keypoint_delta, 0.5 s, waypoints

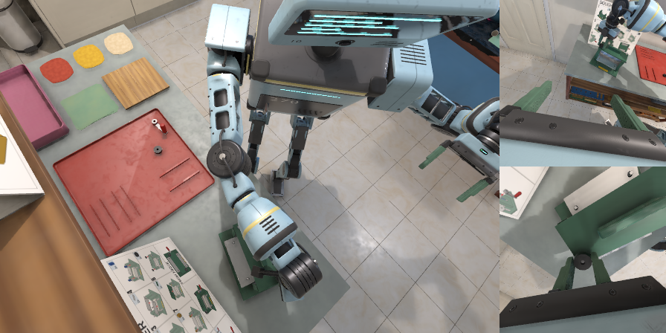R 162 799 11, 0 100 0, -13 0 99, 31. L 565 595 242, -58 62 -52, -68 -1 74, 110. Base. Camera 947, 8 91 40, 100 -9 0

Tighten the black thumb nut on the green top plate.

R500499500463500493537500507 L500500500 B500500500
